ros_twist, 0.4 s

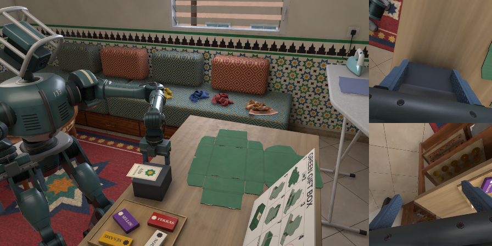R 435 -222 149, 38 0 -93, 0 100 0, 110. L 516 226 52, 0 0 -100, 88 47 0, 76. Base. Camera 1229 -340 725, -62 63 -47, 72 69 -2

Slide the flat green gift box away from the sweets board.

right_twist: {linear: {x: 0.000, y: 0.000, z: 0.000}, angular: {x: 0.00, y: 0.00, z: 0.00}}
right_gripper: {position: 0.110}
left_twist: {linear: {x: -0.015, y: 0.031, z: 0.164}, angular: {x: 0.00, y: 0.00, z: 0.00}}
left_gripper: {position: 0.076}
cmd_vel: {linear: {x: 0.000, y: -0.001}, angular: {z: -0.002}}
